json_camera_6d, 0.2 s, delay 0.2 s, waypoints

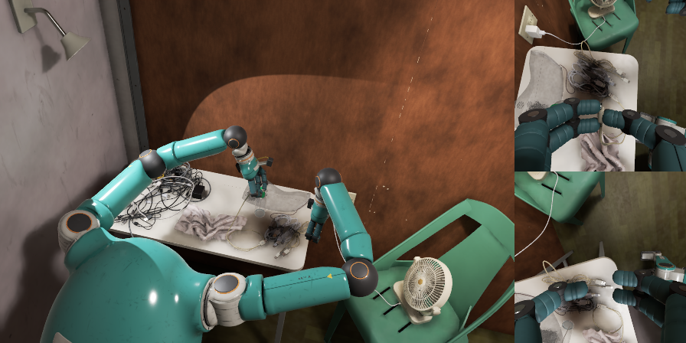R 191 199 1417, -6 74 67, -46 57 -68, 27, tips 0 -22 129, 12 21 131, -12 21 131. L 15 69 1487, 35 75 57, -18 65 -74, 1, tips 0 10 129, 12 -8 130, -12 -7 130. Camera 1249, 6 -75 -66
{"right": {"position": [0.191, 0.199, 1.417], "rotation": [0.888, 0.342, -0.307, -0.456, 0.574, -0.680], "gripper": 0.027, "thumb": [0.000, -0.022, 0.129], "index": [0.012, 0.021, 0.131], "middle": [-0.012, 0.021, 0.131]}, "left": {"position": [0.015, 0.069, 1.487], "rotation": [0.919, -0.156, -0.363, -0.183, 0.646, -0.741], "gripper": 0.001, "thumb": [0.000, 0.010, 0.129], "index": [0.012, -0.008, 0.130], "middle": [-0.012, -0.007, 0.130]}}

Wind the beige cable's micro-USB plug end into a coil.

{"right": {"position": [0.191, 0.199, 1.418], "rotation": [0.889, 0.341, -0.305, -0.454, 0.576, -0.680], "gripper": 0.027, "thumb": [0.000, -0.023, 0.130], "index": [0.012, 0.022, 0.131], "middle": [-0.012, 0.022, 0.131]}, "left": {"position": [0.043, 0.095, 1.471], "rotation": [0.594, 0.207, -0.777, -0.778, 0.395, -0.489], "gripper": 0.000, "thumb": [0.000, 0.005, 0.126], "index": [0.012, -0.002, 0.128], "middle": [-0.012, -0.003, 0.128]}}
